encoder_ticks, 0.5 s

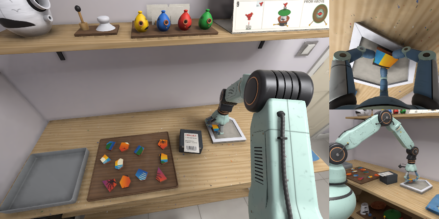R joints 18 43 86 4 43 -16, 519 -180 36, 0 1 -100, 100 -9 0, 43, tips 0 -30 132, 25 14 132, -25 14 132. Torso joints 266. Base. Head -8 45. Camera 54 199 717, 70 -10 -71, -14 -99 0
2257,2539,3029,2097,2539,1861,43,0,-30,132,25,14,132,-25,14,132,266,0,0,2048,1957,2561

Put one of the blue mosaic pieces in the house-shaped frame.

2257,2551,3026,2098,2528,1860,28,0,-28,132,21,12,130,-20,13,131,266,0,0,2048,1957,2561
